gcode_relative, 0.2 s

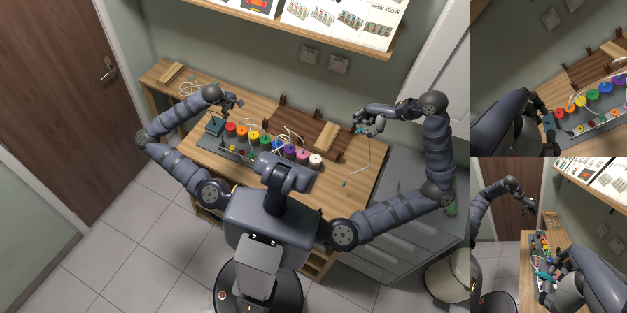R 348 -192 1417, -32 27 -91, 63 78 1, 2, tips 19 34 106, 19 57 108, 7 46 63, -10 43 56, -22 42 51. L 431 306 1251, 0 1 -100, -100 3 0, 15, tips 17 -26 106, 17 -68 108, 7 -44 74, -10 -41 66, -21 -39 60. Base. Camera -398 -62 2204, 54 23 -81, 36 -93 -3

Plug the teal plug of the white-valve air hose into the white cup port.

T1 G91 G1 X6.1 Y11.5 Z0.3 A0.0 B0.1 C1.9 S0.1
T2 G91 G1 X1.5 Y-0.7 Z-0.1 A0.0 B0.0 C0.0 S15.0
M100 (base) 0.0 0.0 -2.0
